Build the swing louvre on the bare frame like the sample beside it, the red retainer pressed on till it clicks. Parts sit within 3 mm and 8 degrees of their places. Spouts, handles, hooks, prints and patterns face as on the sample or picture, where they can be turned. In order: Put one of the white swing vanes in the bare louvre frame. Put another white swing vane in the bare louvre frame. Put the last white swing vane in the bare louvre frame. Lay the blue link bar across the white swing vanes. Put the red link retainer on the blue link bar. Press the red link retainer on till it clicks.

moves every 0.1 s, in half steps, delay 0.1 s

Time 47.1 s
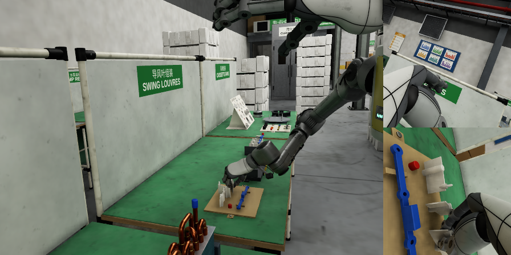C512 R538632540486582556402495483000t517541634i525558635m506556635r489543569e635571573 L525490354445533577582540541104t509510633i525388635m506387635r489387631e608560301

R502470499t500509497r500500497e491484510
R502452499t500510497r500500497e488478513
R501442502t500510497i499496498r500500497e489474515
R503440501t500510497r500501497e491474514
R502448499t500510497r500501497e490476513
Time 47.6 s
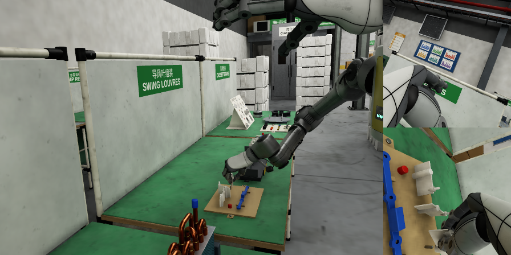C512 R538623540486582556402495483000t517541634i525557635m506555635r489543565e634567575 L525490354445533577582540541104t509510633i525388635m506387635r489387631e608560300

R502468499t500510497
R502486499t500510497r500501498
Rt500510497
R501498502t500510497r500501499
Rt500510497r500502499
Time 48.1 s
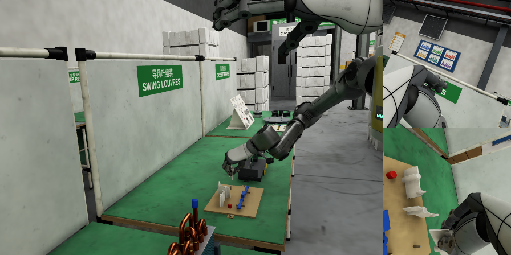C512 R538616540486582556402495483000t517541634i525557635m506555635r489545561e633563577 L525490354445533577582540541104t509510633i525388635m506387635r489387631e608560301

Rt500510497
R503486503500498500500t500510497
R507462508500496500500t500510497
R516452526500482500500t499510497
R529462553500464500500t499510496
R541478574499450498500t499510496
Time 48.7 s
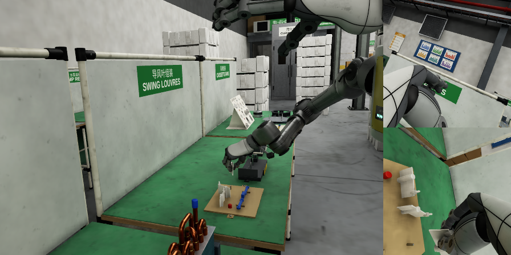C512 R539611542484582555403495478000t517542634i525558635m506556635r489547560e635557581 L525490354445533577582540541104t509510633i525388635m506387635r489387631e608560301

R550490584499442498500t499510496
R555496586499438498500t499510497
R558500585499438496500t499510497
R566502582499438496500t499510497
R573502579500438496500t499510497i499496499
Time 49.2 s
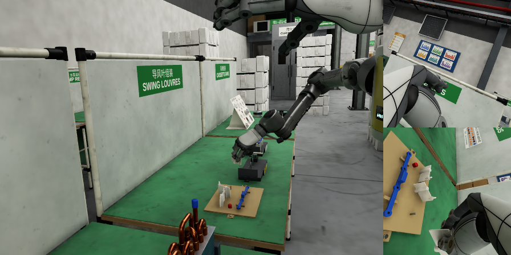C512 R550607562460582541425497434000t517542634i525557635m506555635r489547560e656524591 L526490354445533577582540541104t509510633i525388635m506387635r489387631e608560301

R580504580500438496500t499510497
R581504578501442497500t499510496
R571512567501450497500t499510496
R553526548501462497500t499510496
R533540530501474497500t498510496
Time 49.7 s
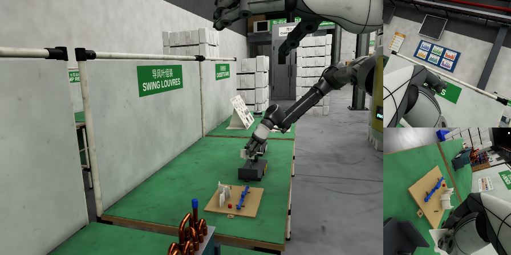C512 R568608579447583517467498406000t517542634i525558635m506555635r489547560e672521590 L526490354445533577582540541104t509510633i525388635m506387635r489387631e608560301

R517546515t498510497
R508538505t498510497
R504518500500500500500t498510497
Rt498510496
Rt498510496
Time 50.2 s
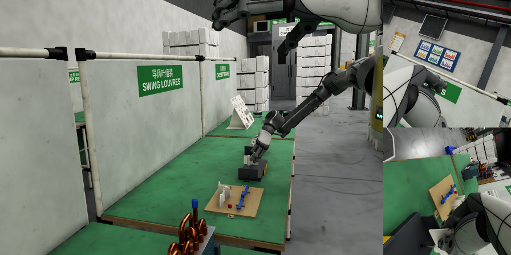C512 R572618584446584511478499402000t517542634i525558635m506555635r489547560e672528589 L525490354445533577582540541104t509510633i525388635m506387635r489387631e608560301

Rt498510496
R502500499499498498500t498510497
R502502499499494496500t498510497
R502506499t498510497
R503508497499496498500t498510496
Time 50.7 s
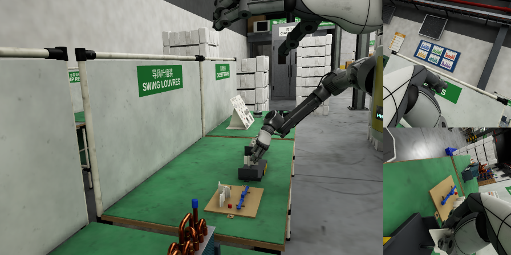C512 R572618583447584510480498402000t517542634i525558635m506555635r489547560e670528589 L525490354445533577582540541104t509510633i525388635m506387635r489387631e608560301

R503510497t498510496
R502512499t497510496
R502510499t497510497
Rt497510497
Rt497510497
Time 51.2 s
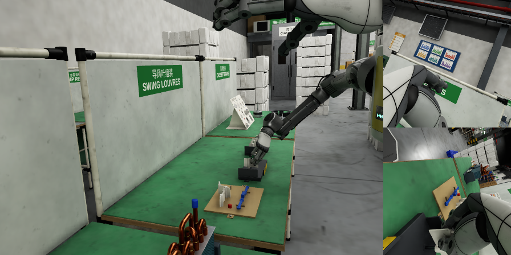C512 R572621583447585508482498402000t517541634i525558635m506555635r489547560e669531589 L525490354445533577582540541104t509510633i525388635m506387635r489387631e608560301

Rt497510497
Rt497510497
Rt497510497
Rt497510496
Rt497510496
Rt497510496
Rt497510497
Rt496510497
Rt496510497
R504498499t496510497
R503506497t496510496
R501516497502502499500t496510496
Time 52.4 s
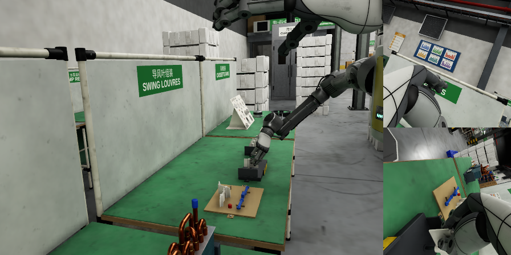C512 R572621583448585508482498402000t517541634i525558635m506555635r489547560e669531589 L525490354445533577582540541104t509510633i525388635m506387635r489387631e608560301

R501522497t496510496
R502522499t496510497
R502520499t496510497
R502516499t497508498i500497499m500497499
R502508499t499503499i500499500m500499500
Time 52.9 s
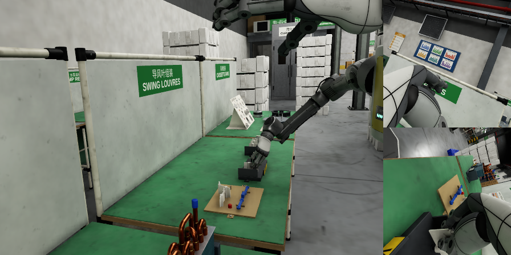C512 R572627583448585509481499402000t517541634i525558635m506555635r489547560e668535588 L525490354445533577582540541104t509510633i525388635m506387635r489387631e608560301

R502502499t500500499i500501500m500500499
Rt500499500m500500499
Ri500501500m500501500
Rt500499500i500502500m500501500
Rt500497500i500503500m500503500
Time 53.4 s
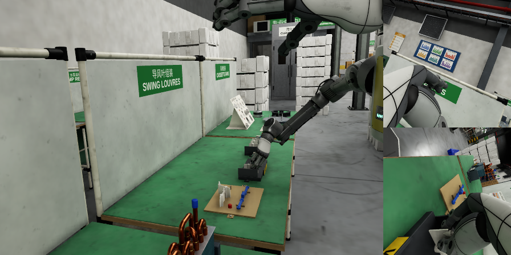C512 R572628583448585509481499402002t517539634i525559635m507556635r489547560e668536588 L525490354445533577582540541104t509510633i525388635m506387635r489387631e608560301

Rt499493500i500508500m500509500r500499503
Rm500510500r500497506
Rr500497507
Rt500499500r500498507
Rt500501500m500505501
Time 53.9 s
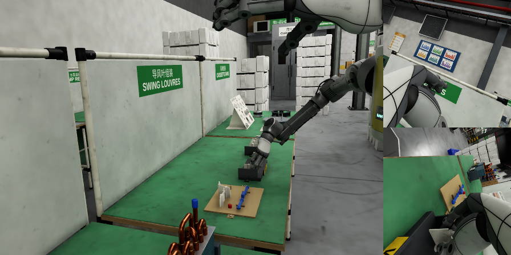C512 R572628583448585509481499402016t516533634i525567636m506564634r489544566e668536588 L525490354445533577582540541104t509510633i525388635m506387635r489387631e608560301

Rr500500503
Rm501506502
Rm501506502r500500501
Rm501507502
hold
R502494495m501507502
R503474497m501507502
R500452494499500498500m500507502
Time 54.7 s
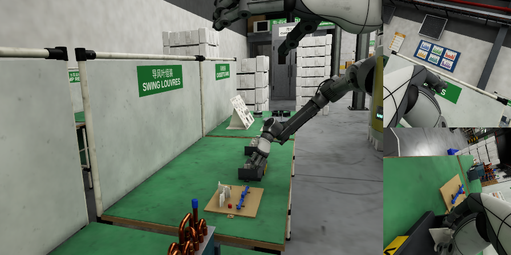C512 R572628583448585509481499402017t516534634i525567636m507566635r489544571e668536588 L525490354445533577582540541104t509510633i525388635m506387635r489387631e608560301

R490434485497504493500m500501500
R473428470497510486500t500498500i500502500
R448446443493520475500t500497500i500503500m500498499
R427470421486530465500e406468511
R414484411482534458500e396510504
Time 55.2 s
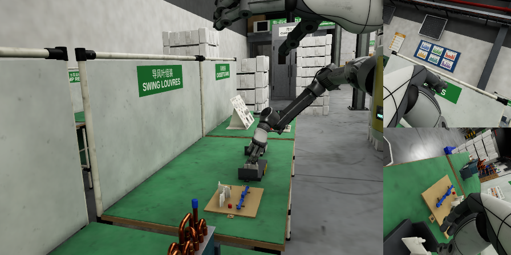C512 R567614577458590510473498404022t516532634i525569636m507571636r489544571e662521591 L526490354445533577582540541104t509510633i525388635m506387635r489387631e608560301

R412492410477536457500e396532497
R411494408475536458500e387542490
R411496408472538461500
R409492409468538463500
R414498411467536465500
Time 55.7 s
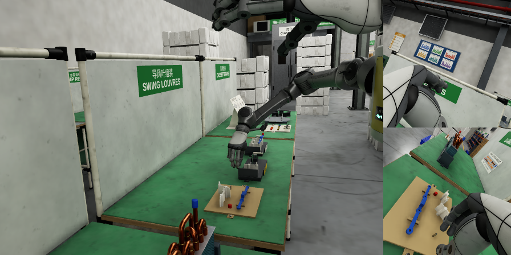C512 R545613554495600499443497418023t515531634i525570636m507570635r489544571e635527590 L525490354445533577582540541104t509510633i525388635m506387635r489387631e608560300

R421504419470532471500
R435514433474528478500
R459526456482520486500
R480534476489510494500
R496526491
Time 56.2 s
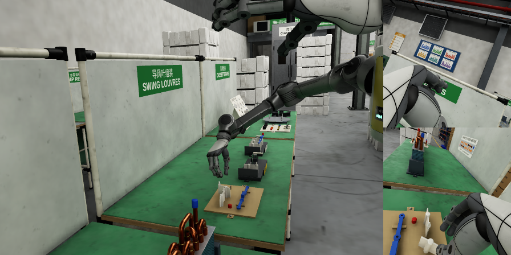C512 R527616534516595474423495436023t515531634i525570636m507570635r489544571e615539582 L525490354445533577582540541104t509510633i525388635m506387635r489387631e608560300

hold
R503500501501502502500
R503498501
R503498501500500500500
hold
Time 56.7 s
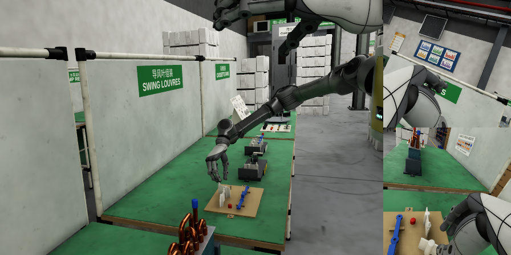C512 R527620533516594472422495438023t515531634i525570636m507570635r489544571e614542581 L526490354445533577582540541104t509510633i525388635m506387635r489387631e608560300

R502498499
R502500499
R500514500503498501500
R498532501
R498544501
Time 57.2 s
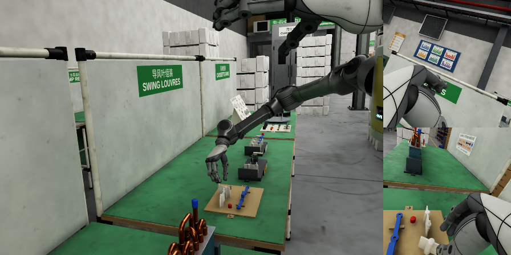C512 R526622533516595473423495437023t515531634i525570636m507570635r489544571e614543581 L526490354445533577582540541104t509510633i525388635m506387635r489387631e608560300

R500546500t500502500i500498500m500498500
R502538499t501505500i500495500m500495500
R502526499503500501500t500504499i500498499m499498499
R502512499t500501500i500499500m500499500
Ri501500500
